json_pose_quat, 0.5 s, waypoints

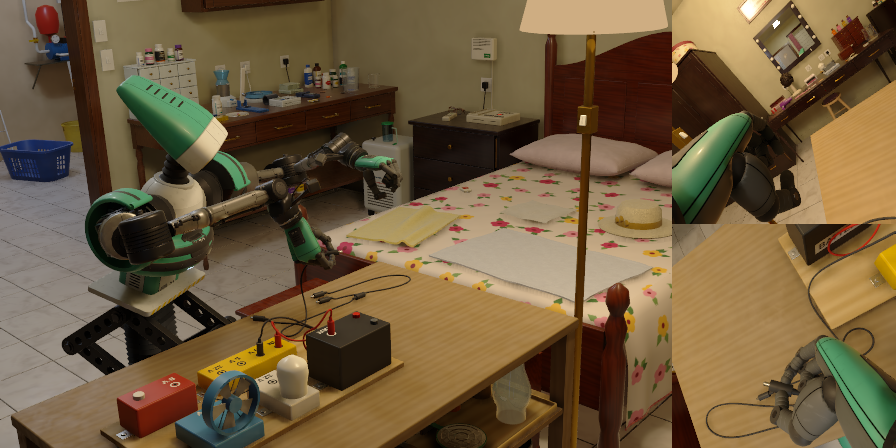R 539 -23 148, 30 78 -56, 36 -63 -69, 2, tips 18 33 107, 18 55 109, 7 45 63, -10 43 55, -22 42 50. L 600 231 227, 52 -19 -83, -78 30 -55, 11, tips 18 -28 106, 17 -65 108, 7 -43 74, -10 -40 66, -21 -39 60. Camera 1271 -1707 815, -37 88 -31, 92 38 -5
{"right": {"position": [0.539, -0.023, 0.148], "rotation": [0.417, -0.877, -0.103, -0.218], "gripper": 0.002, "thumb": [0.018, 0.033, 0.107], "index": [0.018, 0.055, 0.109], "middle": [0.007, 0.045, 0.063], "ring": [-0.010, 0.043, 0.055], "little": [-0.022, 0.042, 0.050]}, "left": {"position": [0.600, 0.231, 0.227], "rotation": [0.166, -0.544, 0.788, -0.234], "gripper": 0.011, "thumb": [0.018, -0.028, 0.106], "index": [0.017, -0.065, 0.108], "middle": [0.007, -0.043, 0.074], "ring": [-0.010, -0.040, 0.066], "little": [-0.021, -0.039, 0.060]}}

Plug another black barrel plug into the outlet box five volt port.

{"right": {"position": [0.518, -0.056, 0.169], "rotation": [0.500, -0.845, 0.060, -0.177], "gripper": 0.000, "thumb": [0.020, 0.046, 0.100], "index": [0.022, 0.041, 0.100], "middle": [0.007, 0.045, 0.062], "little": [-0.021, 0.041, 0.051]}, "left": {"position": [0.600, 0.216, 0.231], "rotation": [0.174, -0.525, 0.798, -0.239], "index": [0.017, -0.066, 0.108]}}
